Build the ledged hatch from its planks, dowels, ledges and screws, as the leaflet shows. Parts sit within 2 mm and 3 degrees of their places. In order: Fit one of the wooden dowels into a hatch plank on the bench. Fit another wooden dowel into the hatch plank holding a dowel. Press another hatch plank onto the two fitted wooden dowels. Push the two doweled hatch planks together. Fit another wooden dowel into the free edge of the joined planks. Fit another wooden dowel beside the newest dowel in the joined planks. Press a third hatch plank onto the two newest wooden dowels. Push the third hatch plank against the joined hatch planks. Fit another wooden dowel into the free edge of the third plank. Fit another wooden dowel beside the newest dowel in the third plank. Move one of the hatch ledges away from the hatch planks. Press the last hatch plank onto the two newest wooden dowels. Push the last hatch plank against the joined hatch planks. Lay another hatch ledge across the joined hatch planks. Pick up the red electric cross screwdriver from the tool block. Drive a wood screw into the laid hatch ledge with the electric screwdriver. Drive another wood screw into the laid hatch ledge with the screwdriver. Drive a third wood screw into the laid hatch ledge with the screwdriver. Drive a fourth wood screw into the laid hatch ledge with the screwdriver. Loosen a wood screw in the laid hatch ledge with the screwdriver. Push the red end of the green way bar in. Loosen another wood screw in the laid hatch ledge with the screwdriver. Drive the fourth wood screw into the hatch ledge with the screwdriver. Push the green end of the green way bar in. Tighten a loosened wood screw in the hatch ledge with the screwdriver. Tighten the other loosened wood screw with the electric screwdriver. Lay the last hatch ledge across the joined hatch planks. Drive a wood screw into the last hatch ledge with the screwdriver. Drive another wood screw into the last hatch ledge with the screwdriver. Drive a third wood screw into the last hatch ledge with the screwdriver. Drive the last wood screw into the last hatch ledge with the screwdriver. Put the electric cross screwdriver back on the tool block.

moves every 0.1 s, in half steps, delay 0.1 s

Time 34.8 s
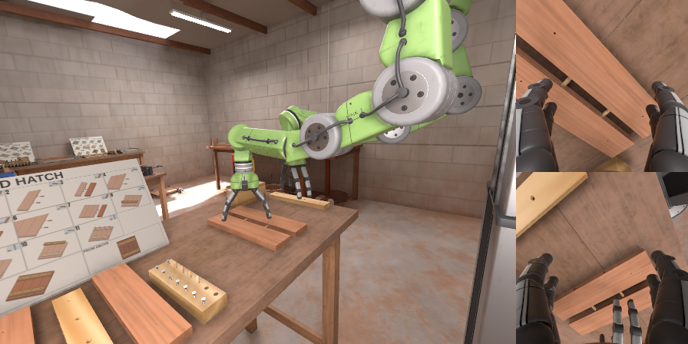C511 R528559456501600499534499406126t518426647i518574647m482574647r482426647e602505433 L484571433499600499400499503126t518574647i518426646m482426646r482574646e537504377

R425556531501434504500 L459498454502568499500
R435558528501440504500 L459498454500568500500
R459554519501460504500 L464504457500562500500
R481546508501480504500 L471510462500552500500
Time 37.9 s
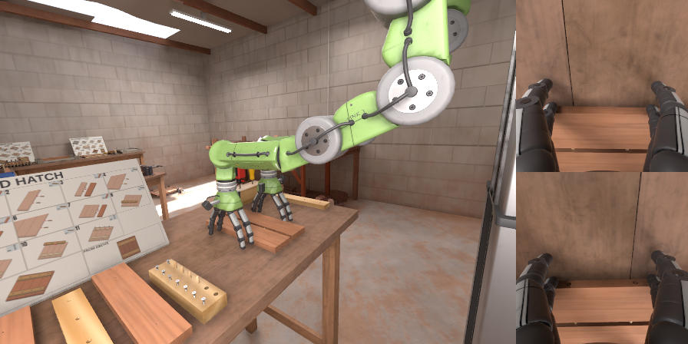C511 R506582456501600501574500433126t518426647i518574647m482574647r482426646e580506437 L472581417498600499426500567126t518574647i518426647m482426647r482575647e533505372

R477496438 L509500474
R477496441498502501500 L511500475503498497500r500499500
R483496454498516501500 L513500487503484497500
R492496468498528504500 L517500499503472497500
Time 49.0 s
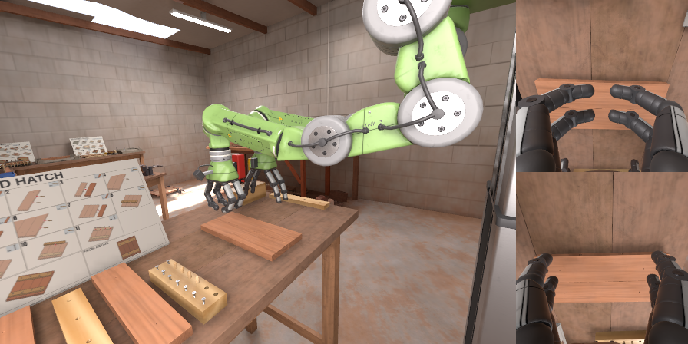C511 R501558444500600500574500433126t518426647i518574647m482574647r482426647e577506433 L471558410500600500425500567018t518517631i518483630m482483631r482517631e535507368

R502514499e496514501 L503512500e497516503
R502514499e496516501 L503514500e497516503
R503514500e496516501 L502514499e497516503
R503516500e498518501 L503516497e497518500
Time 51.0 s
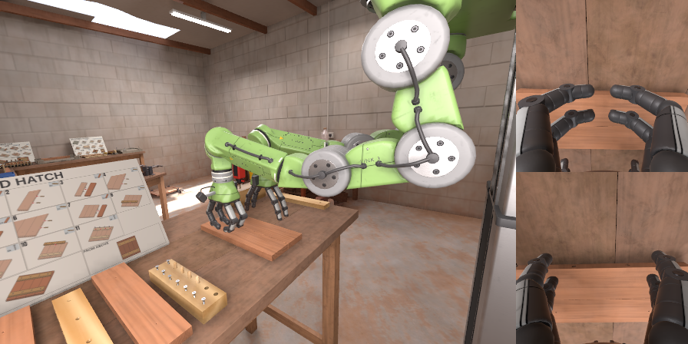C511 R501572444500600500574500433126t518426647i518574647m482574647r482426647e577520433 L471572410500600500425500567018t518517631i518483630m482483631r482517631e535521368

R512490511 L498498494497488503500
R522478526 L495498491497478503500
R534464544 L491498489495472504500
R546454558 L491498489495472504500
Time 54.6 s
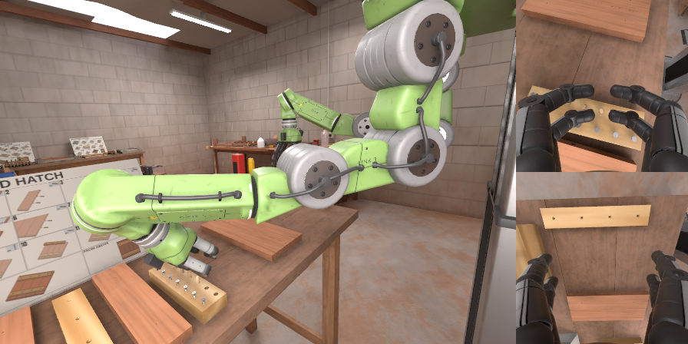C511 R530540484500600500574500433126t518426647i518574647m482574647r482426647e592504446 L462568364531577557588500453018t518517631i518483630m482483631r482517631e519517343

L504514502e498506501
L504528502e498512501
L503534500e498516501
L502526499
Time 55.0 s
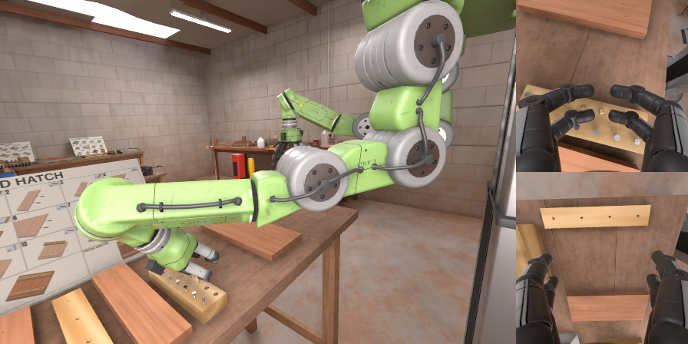C511 R530540484500600500574500433126t518426647i518574647m482574647r482426647e592504446 L463573364531577556588499452018t518517631i518483630m482483631r482517631e519519344

L503514500
hold
hold
hold
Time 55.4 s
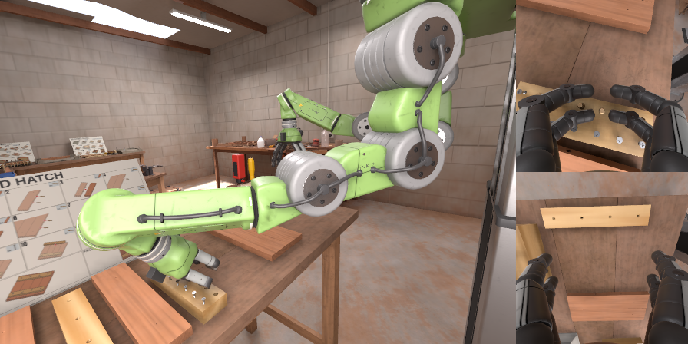C511 R530540484500600500574500433126t518426647i518574647m482574647r482426647e592504446 L463575364531577556588500452018t518517631i518483630m482483631r482517631e519520344

Lt500496500i500502501m500503500r500497500
Lt500494500i500504501m500505500r500495500
Li500505500m500505500r500495500
Lt500496500i500505500m500505500r500495500
Lt500497500i500505500m500505500r500495500
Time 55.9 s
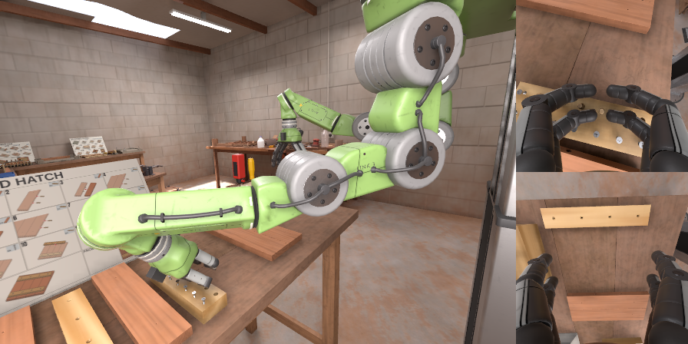C511 R530540484500600500574500433126t518426647i518574647m482574647r482426647e592504446 L463575364531577556588500452008t518511631i518487631m482488631r482512631e519520344

Lt500497500i500505500m500505500r500495500
Lt500497500i500505500m500505500r500495500
Lt500496500i500505500m500501500r500499500
L503496500t500501500i500501500m500502499r500498499
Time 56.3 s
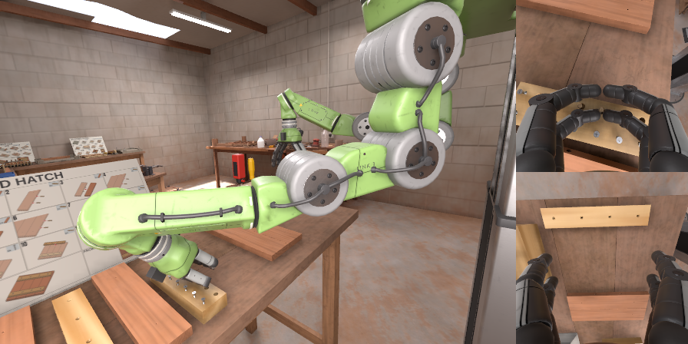C511 R530540484500600500574500433126t518426647i518574647m482574647r482426647e592504446 L463575364531577556588500452000t518507631i518492631m482491632r482509632e519520344

L503484500t500499498i500503497m500505496r500495496
L503468500t500500498i500502497m500505497r500495497
L505458503498500501500t500497498i500505497m500508496r500493496
L509458514497502503500t500498499i500503498m500507496
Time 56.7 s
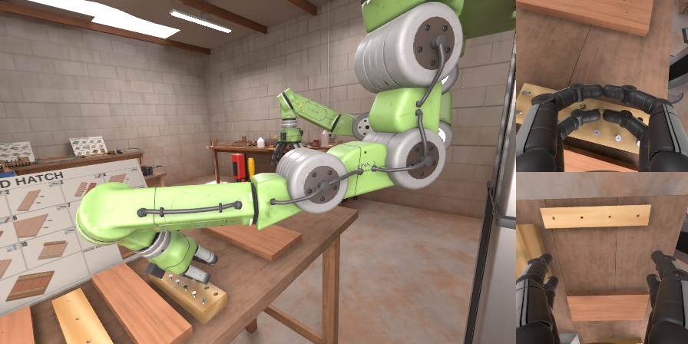C511 R530540484500600500574500433126t518426647i518574647m482574647r482426647e592504446 L463571364531577556588500453000t518507630i518494629m482491631r482509631e520517344

L518466537493504504500t500499500i500501500m500505498r500495498e519482520
L526476562489506506500e531494531
L533486584486506509500m500505497r500495497e542512538
L539494600483506511500e545524541
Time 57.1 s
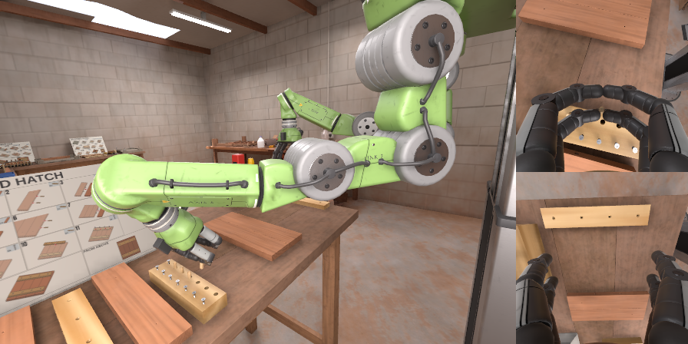C511 R530540484500600500574500433126t518426647i518574647m482574647r482426647e592504446 L466565373529581551587500450000t518507630i518494630m482491632r482509632e526516349

L541498606481508511500
L541498606483508511500
L541500606483508511500
L543500605483508511500
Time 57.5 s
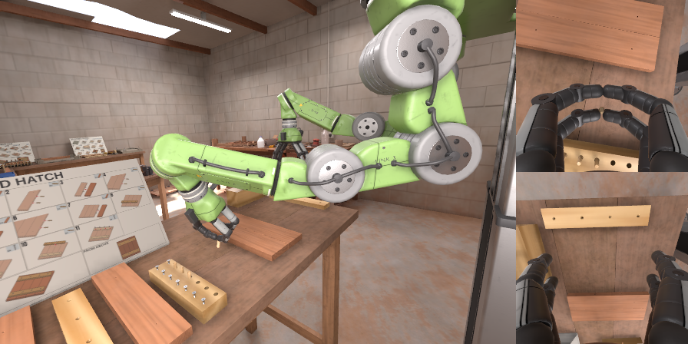C511 R530540484500600500574500433126t518426647i518574647m482574647r482426647e592504446 L474565394525589538584500446000t518507630i518494630m482491632r482509632e534521358

L541500606483508514500
L541500606483508514500
L541500606485508513500
L540498605485506513500
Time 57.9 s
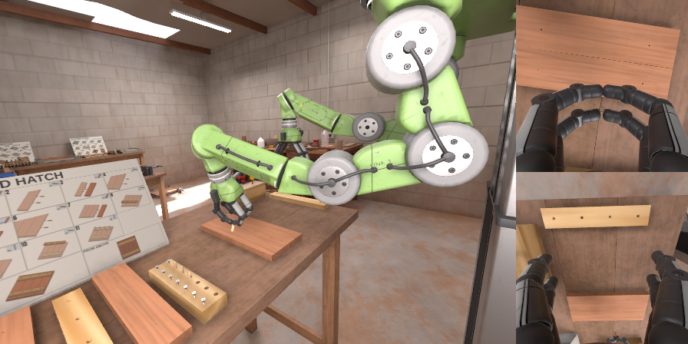C511 R530540484500600500574500433126t518426647i518574647m482574647r482426647e592504446 L480566413519595525581500441000t518507630i518494630m482491632r482509632e536524364

L542500603485506513500e501492554
L543500605484508516500
L543500605484508516500
L542502603486508514500
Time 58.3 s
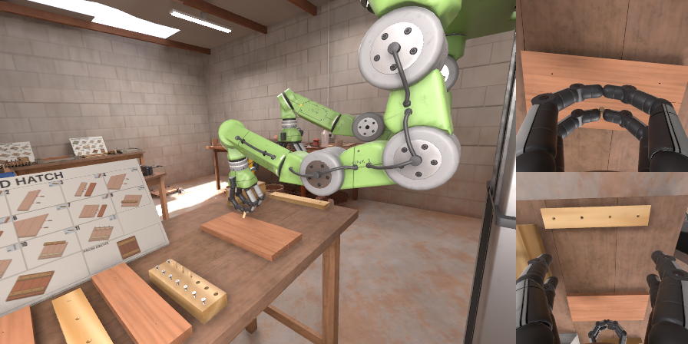C511 R530540484500600500574500433126t518426647i518574647m482574647r482426647e592504446 L489566437509599511577500437000t518507630i518494630m482491632r482509632e536522379

L537512594487506513500
L531526581489506512500
R502498499 L521542553492504509500
L510554525
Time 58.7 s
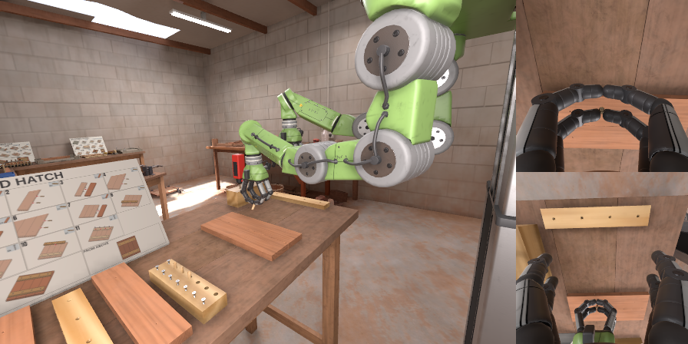C511 R530540484500600500574500433126t518426647i518574647m482574647r482426647e592504446 L495569454502600501575499434000t518507630i518494630m482491632r482509632e535521390

L506558508
L505552503
L507540505
L510526509
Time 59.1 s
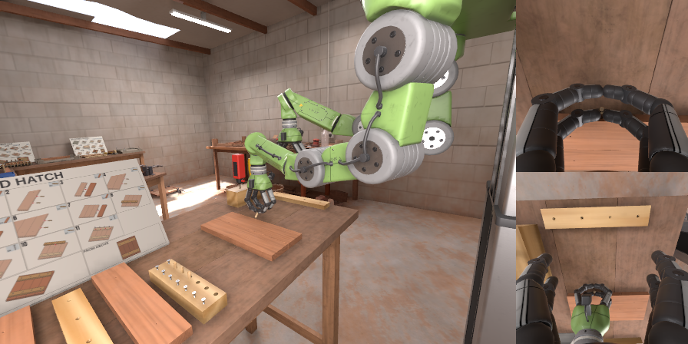C511 R530540484500600500574500433126t518426647i518574647m482574647r482426647e592504446 L497581459500600499574499433000t518507630i518494630m482491632r482509632e536526393

L512520511
L510520509
L508512504
hold
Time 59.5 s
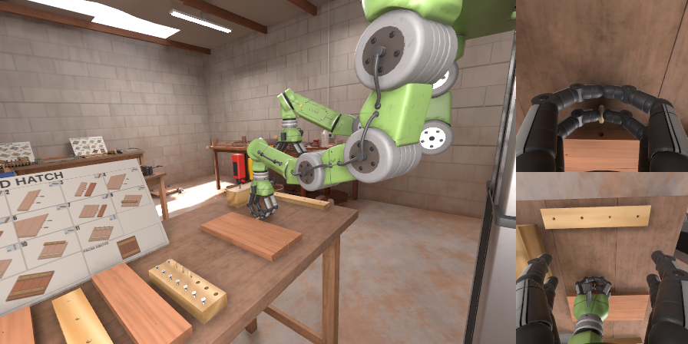C511 R530540484500600500574500433126t518426647i518574647m482574647r482426647e592504446 L499586461500600500574500433000t518507630i518494630m482491631r482509631e537527394

hold
L500502497
hold
hold
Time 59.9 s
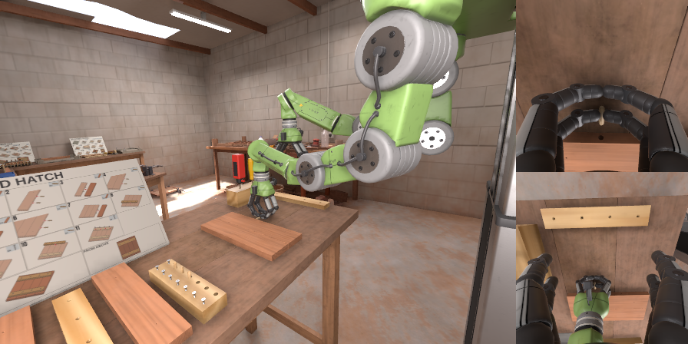C511 R530540484500600500574500433126t518426647i518574647m482574647r482426647e592504446 L500586461500600500574500433000t518507630i518494630m482491631r482509631e537527394

L495496491r500495498
L492490484500502500500
L487490482
L489494483
L491498486
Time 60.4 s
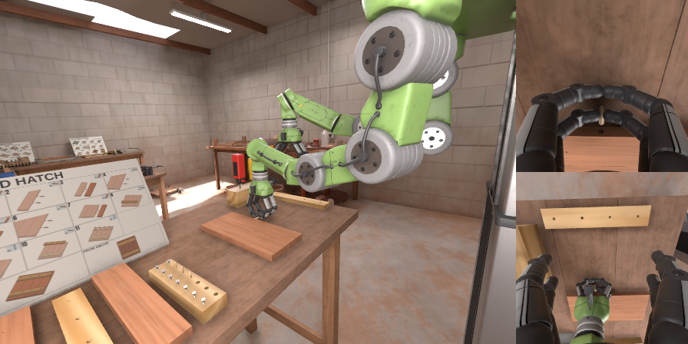C511 R530540484500600499574500433126t518426647i518574647m482574647r482426647e592504446 L498585459500600500574500432000t518507630i518494630m482491631r482509631e537527392

L494498489
L494498492
L494498492
L496500493
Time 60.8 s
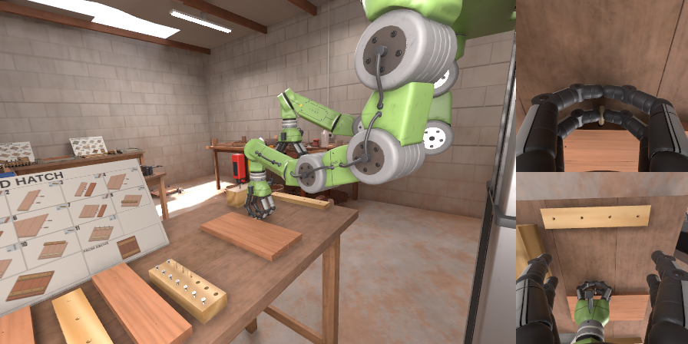C511 R530540484500600500574500433126t518426647i518574647m482574647r482426647e592504446 L496584457500600500574500432000t518507630i518494630m482491631r482509631e536527391

L498500494
L499498496
hold
hold
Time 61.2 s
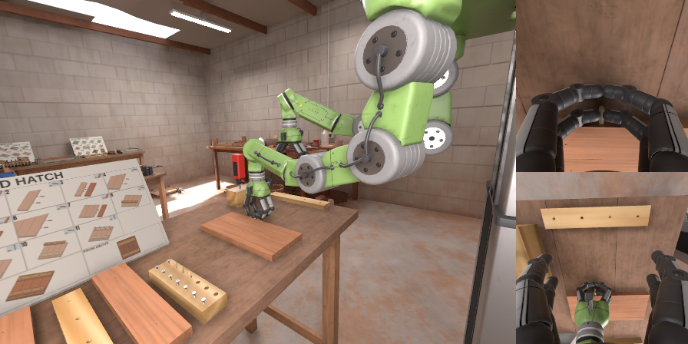C511 R530540484500600499574500433126t518426647i518574647m482574647r482426647e592504446 L495584456500600500574500432000t518507630i518494630m482491631r482509631e536527391

L500498497t500500499i500500499m500504498r500497498
Lt500504500i500496500m500499499r500501499
L500496497t500508501i500491501m500494499r500506499
L500492497t500508501i500490501m500493500r500508500
L499472496
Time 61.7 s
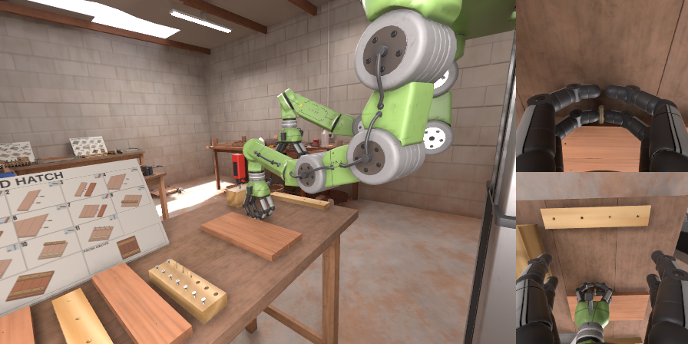C511 R530540484500600500574500433126t518426647i518574647m482574647r482426647e592504446 L495584456500600500574500432011t518514631i518487631m482487630r482513630e536527391

L497454490502498499500m500497500
L488452471505498496500t500501500i500499500r500501500
L479462447509496492500
L468476420513494487500
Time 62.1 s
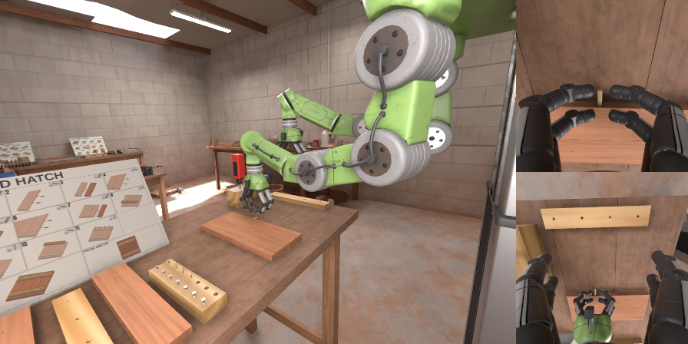C511 R530540484500600499574500433126t518426647i518574647m482574647r482426647e592504446 L493575451502600504575501434017t518517631i518483631m482484631r482517631e536526386

L456486404516492484500
L451492395516492484500
L453492393516492484500
Re498502501 L453492393518492485500e492496444
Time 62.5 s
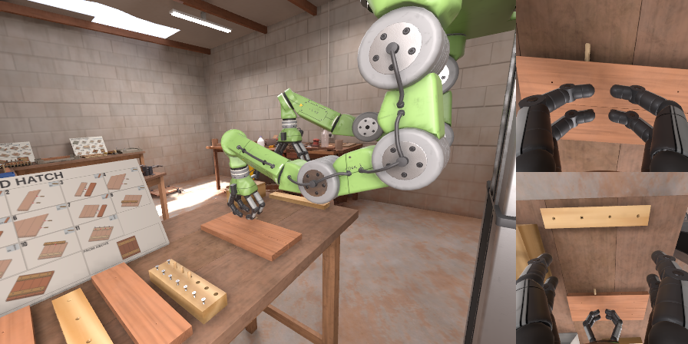C511 R530540484500600499574500433126t518426647i518574647m482574647r482426647e592504446 L484573431512598516578500438017t518517631i518483631m482484631r482517631e535528373

L453492393518492485500
L454492392517492486500
L456494394517492486500
L454492395517492486500
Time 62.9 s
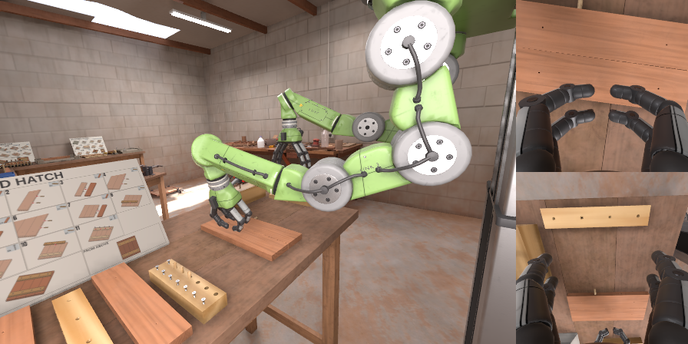C511 R530540484500600499574500433126t518426647i518574647m482574647r482426647e592504446 L475571409520593530582501443017t518517631i518483631m482484631r482517631e533527362

L454492395517492486500
L454492395518492487500
L454492395518492487500
L456492397518492487500
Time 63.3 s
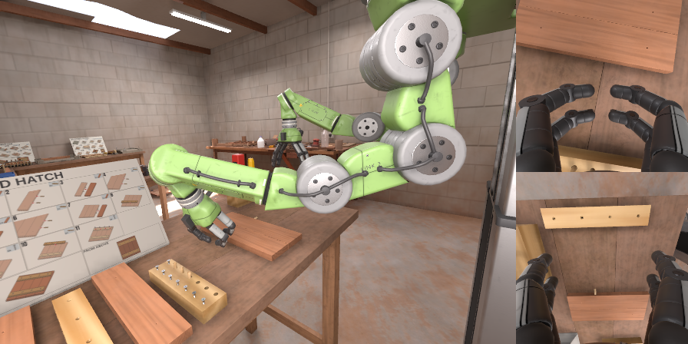C511 R530540484500600500574500433126t518426647i518574647m482574647r482426647e592504446 L467570391526587543585500447017t518517631i518483631m482484631r482517631e528525356

L459492404517492489500
L471492428514494491500
L482494453509496495500
L487496466506498498500
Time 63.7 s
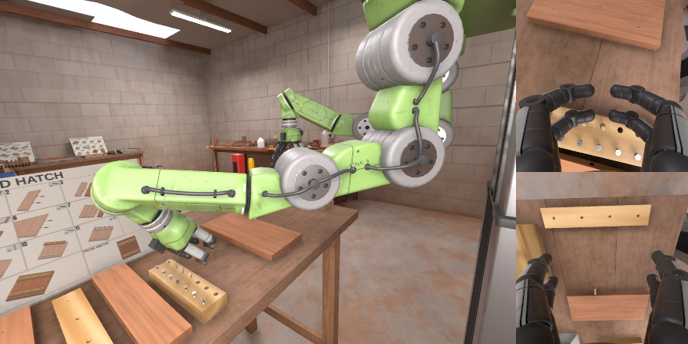C511 R530540484500600500574500433126t518426647i518574647m482574647r482426647e592504446 L459568373530578555587500452017t518517631i518483631m482484631r482517631e517518347

L490496472504498499500
L495496481
hold
hold
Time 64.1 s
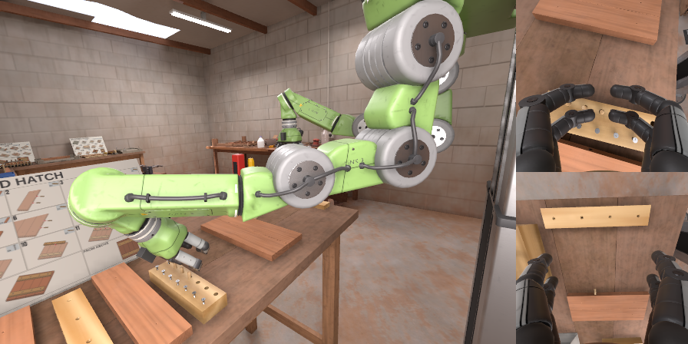C511 R530540484500600500574500433126t518426647i518574647m482574647r482426647e592504446 L457568369530577557588500452017t518517631i518483631m482484631r482517631e514517345

hold
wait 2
L503516500
L503532500
L504536502
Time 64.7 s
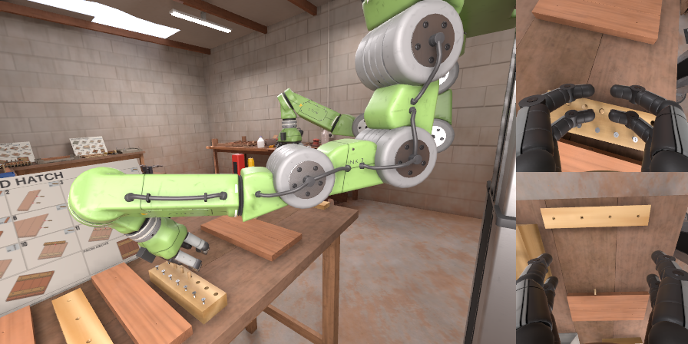C511 R530540484500600500574500433126t518426647i518574647m482574647r482426647e592504446 L457570369530577556588500452017t518517631i518483631m482484631r482517631e514519345

L503526500
L503514500
hold
hold
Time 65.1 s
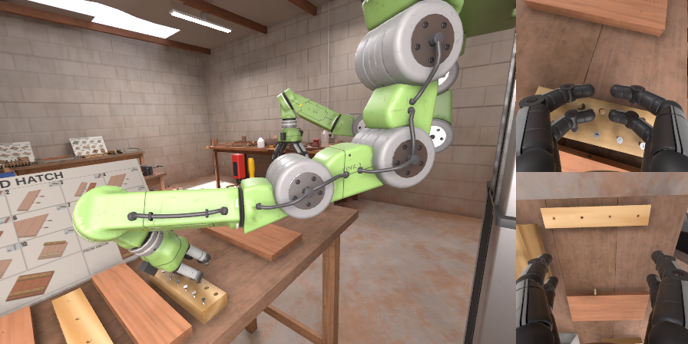C511 R530540484500600500574500433126t518426647i518574647m482574647r482426647e592504446 L457575369530577556588500452017t518517631i518483631m482484631r482517631e514521345

Lt500496500i500503500m500503500r500497500
Lt500494500i500505500m500505500r500495500
Li500505500m500505500r500495500
Lt500496500i500505500m500505500r500494500
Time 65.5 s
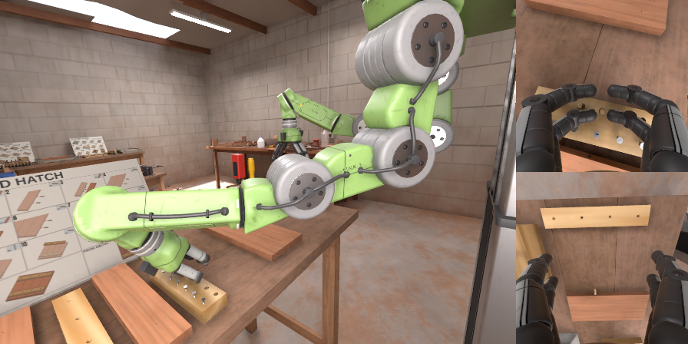C511 R530540484500600500574500433126t518426647i518574647m482574647r482426647e592504446 L457575369530577556588500452010t518512631i518486631m482487631r482514631e514522345

Lt500497500i500505500m500505500r500494500
Lt500497500i500505500m500505500r500494500
Lt500496500i500505500m500505500r500494500
Lt500496500i500505500m500500499r500499499
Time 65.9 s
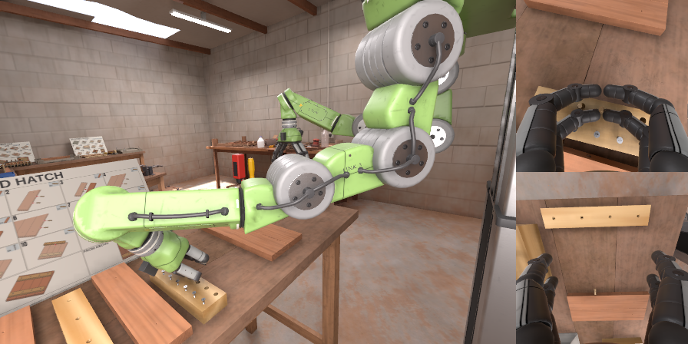C511 R530540484500600500574500433126t518426647i518574647m482574647r482426647e592504446 L457575369530577556588500452000t518508631i518492631m482491632r482509632e514522345

L503496500t500500499i500501499m500503498r500497498
L503482500t500500498i500503498m500505497r500495496
L504466502
L507456505t500498498i500503497m500506496r500493496
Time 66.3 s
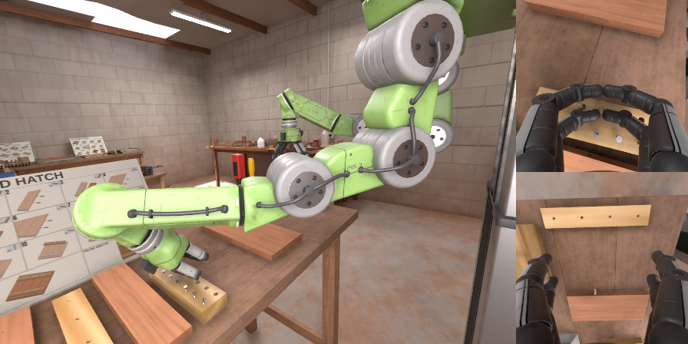C511 R530540484500600500574500433126t518426647i518574647m482574647r482426647e592504446 L457572369530577556588500452000t518508630i518494630m482490631r482509632e515520345

L513456513497502500500t500499499i500502498m500506497r500494497
L530466533493504504500m500505497r500495497
L546476555488506507500e552500532
Re498502501 L563488575482508510500e569508539
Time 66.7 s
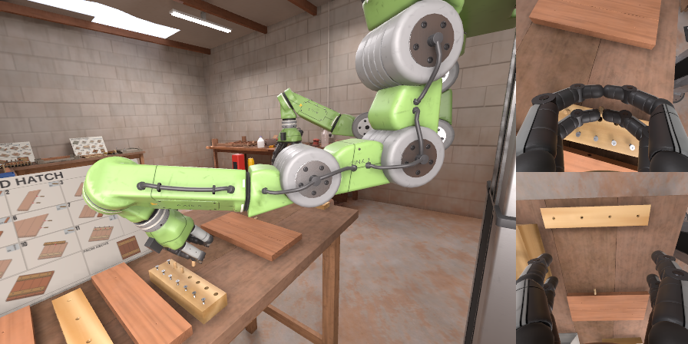C511 R530540484500600500574500433126t518426647i518574647m482574647r482426647e592504446 L462565375529581552587500451000t518508630i518494629m482490631r482509632e521518349

L573494588481508511500e574516539
L578500591479508512500e573524535
L575500591479508512500
L574500589482510513500
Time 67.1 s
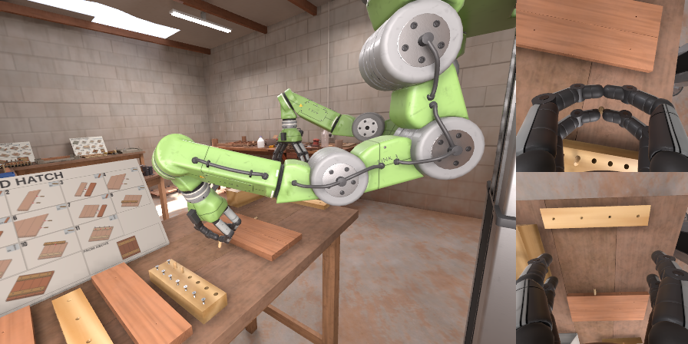C511 R530540484500600499574500433126t518426647i518574647m482574647r482426647e592504446 L476565393524590537584500446000t518508630i518494629m482490631r482509632e536522356

L574500589482510513500
L575500591482508513500
L575500591482508513500
L577500589482510513500
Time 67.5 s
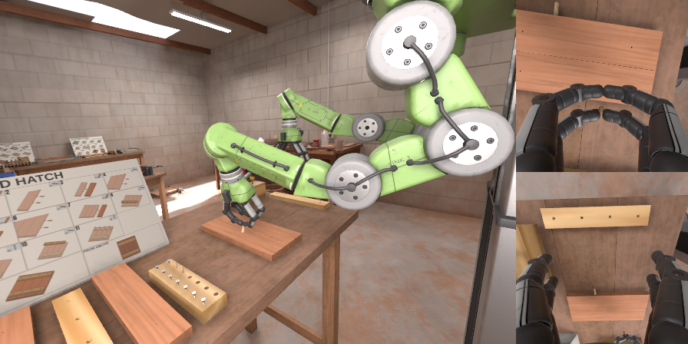C511 R530540484500600500574500433126t518426647i518574647m482574647r482426647e592504446 L491566411517596522580500441000t518508630i518494629m482490631r482509632e545526360

L576500588482510515500e515502527
L575502591482508515500e510498534
L574504589483508514500e506494542
L571510582485508513500
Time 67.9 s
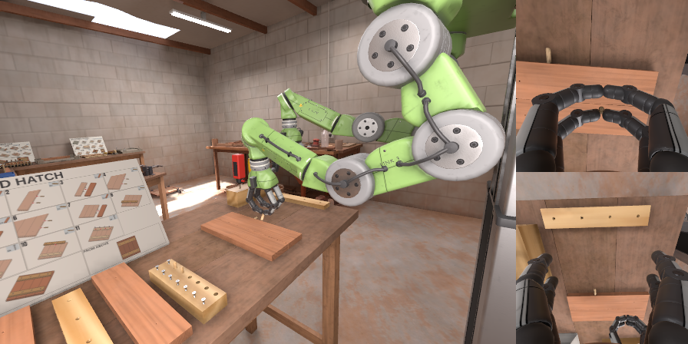C511 R530540484500600500574500433126t518426647i518574647m482574647r482426647e592504446 L504566428508599509577500436000t518508630i518494629m482490631r482509632e547526365

L563520573487508513500
L544538549492506509500
L523552528497502505500
L512560511
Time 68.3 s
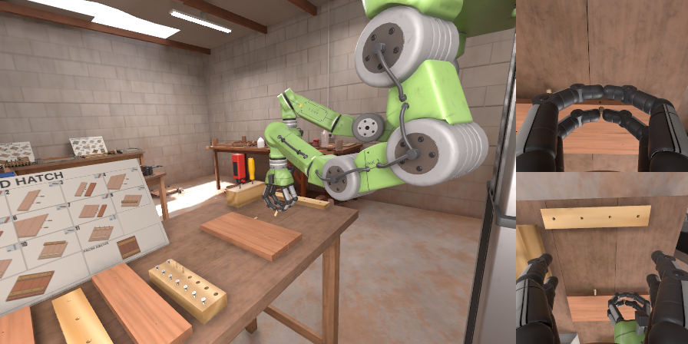C511 R530540484500600500574500433126t518426647i518574647m482574647r482426647e592504446 L515574441500600499574499433000t518508630i518494629m482490631r482509632e549528374

L508556506
L508542506
L510528509
L512520511
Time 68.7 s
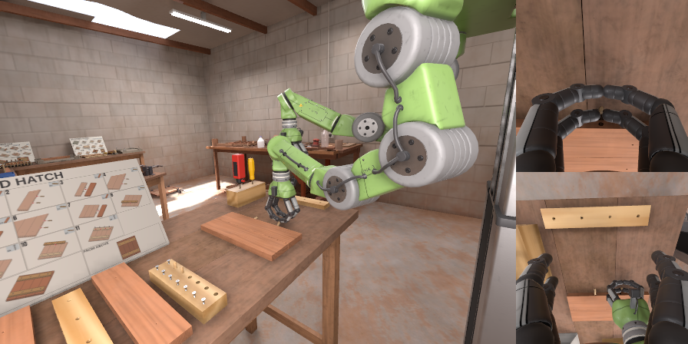C511 R530540484500600500574500433126t518426647i518574647m482574647r482426647e592504446 L516582443500600499574500433000t518508630i518494629m482490631r482509632e549533374

L512520508
L508512504
L503504500
L502502499
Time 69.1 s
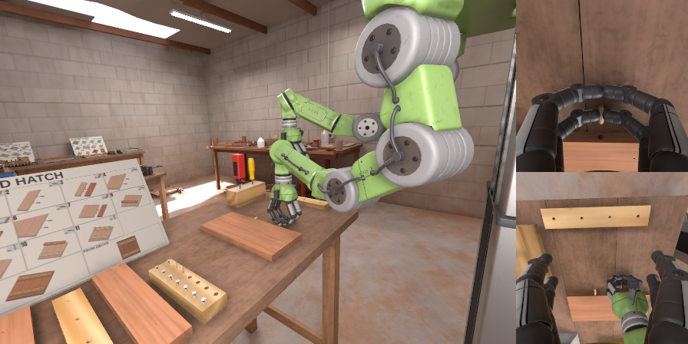C511 R530540484500600500574500433126t518426647i518574647m482574647r482426647e592504446 L518585444500600500574500433000t518508630i518494629m482490631r482509631e549534375

hold
L500502497
L495496491
L490490485m500505498
L487490482
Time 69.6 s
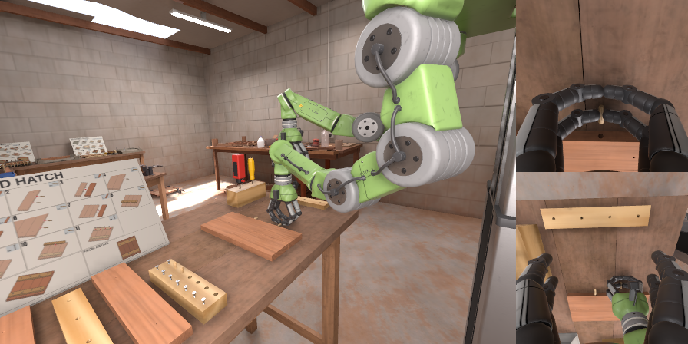C511 R530540484500600499574500433126t518426647i518574647m482574647r482426647e592504446 L517585443500600500574500433000t518508630i518494629m482490631r482509631e549534374

L489494483
L490498485
L491498489
L494498492
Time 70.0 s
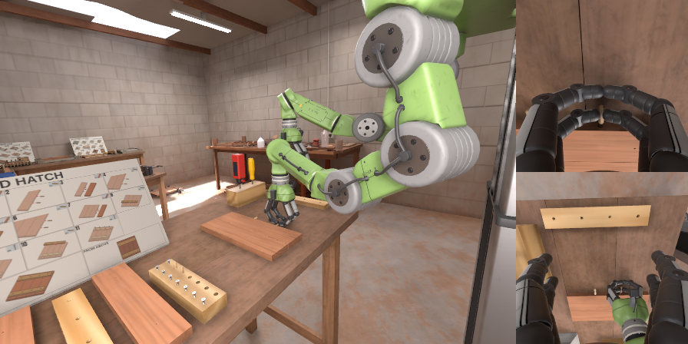C511 R530540484500600500574500433126t518426647i518574647m482574647r482426647e592504446 L515584440500600500574500433000t518508630i518494629m482490631r482509631e549534372

L496498493
L496500493
L496500493
hold
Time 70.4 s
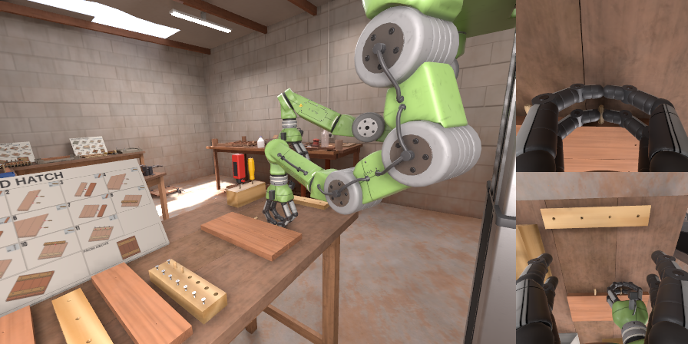C511 R530540484500600500574500433126t518426647i518574647m482574647r482426647e592504446 L514584439500600500574500433000t518508630i518494629m482490631r482509631e549534372

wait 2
L500498497t500502502i500498502m500502500r500498500
L500496497t500516511i500483511m500487509r500514509
Lt500535516i500465516m500471513r500534515
L500490500t500538513i500460513m500465512r500540513
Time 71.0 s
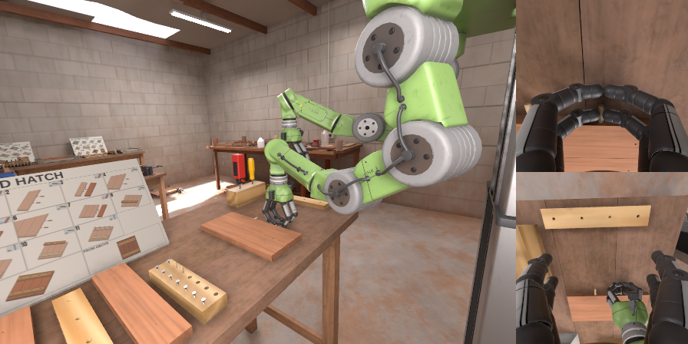C511 R530540484500600499574500433126t518426647i518574647m482574647r482426647e592504446 L514584439500600500574500433005t518512634i518491633m482489634r482510634e549534372

L499464498500502500500t500529507i500469507m500470507r500531507
L496442493500504500500t500518501i500482501r500524501
L480426485500510500500t500506499i500494500r500509500
L461432472500518500500t500500499r500501500
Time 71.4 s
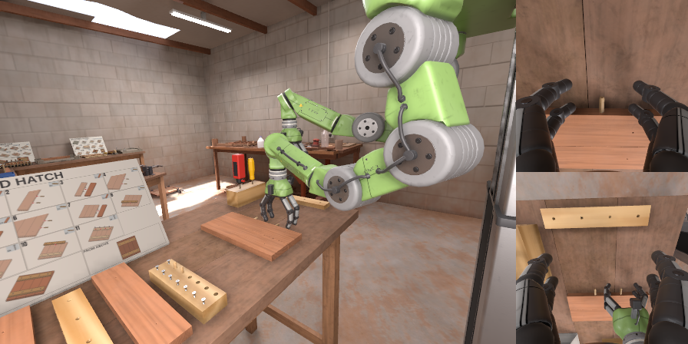C511 R530540484500600499574500433126t518426647i518574647m482574647r482426647e592504446 L513575439500600500573500431087t518552647i518449647m482451647r482553647e548529372

L443454459500528500500t500498500
L428474451498534501500
L418488446497538500500
L416494443498540501500r500499500
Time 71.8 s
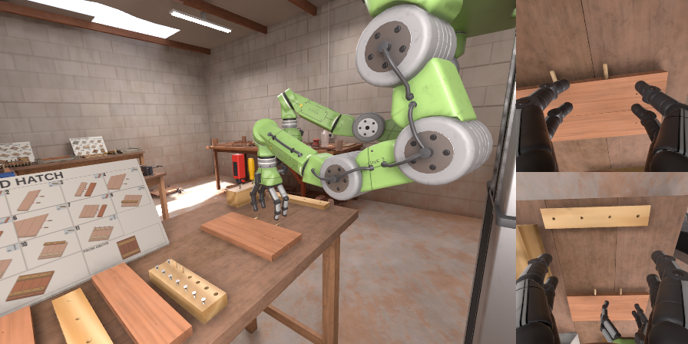C511 R530540484500600499574500433126t518426647i518574647m482574647r482426647e592504446 L500567430500600500557500418086t518551646i518449647m482449647r482552647e545524371

L416496443498540501500
L419496443498540501500
L417496444500540500500
L417496444501540502500
